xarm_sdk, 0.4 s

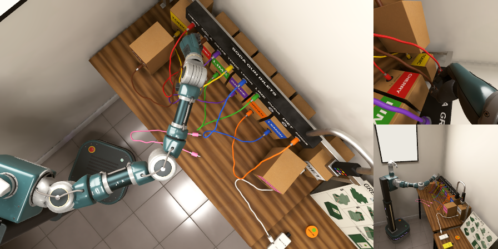R 745 -411 278, 63 -34 -70, 48 88 0, 0, tips 18 36 124, 18 56 125, 6 45 63, -10 42 56, -22 42 51. Base. Camera 343 -493 1338, 8 2 -100, 33 -94 1
arm.set_servo_cartesian([744.8, -411.1, 278.5, 179.6, 45.4, 151.1])
arm.set_gripper_position(0)
arm.move_thumb(18.0, 35.9, 123.6)
arm.move_index(18.3, 55.5, 125.4)
arm.move_middle(6.3, 45.0, 63.0)
arm.move_ring(-10.3, 42.4, 56.0)
arm.move_little(-21.9, 41.5, 51.1)
base.move(0.0, 0.0, 0.0)

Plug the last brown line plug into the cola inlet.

arm.set_servo_cartesian([752.7, -421.4, 278.3, 179.5, 46.1, 150.5])
arm.move_thumb(15.8, 41.7, 121.7)
arm.move_index(17.4, 47.5, 122.5)
arm.move_middle(6.2, 45.1, 63.0)
arm.move_ring(-10.6, 42.2, 56.0)
arm.move_little(-21.3, 40.8, 51.4)
base.move(0.1, -0.1, 0.0)
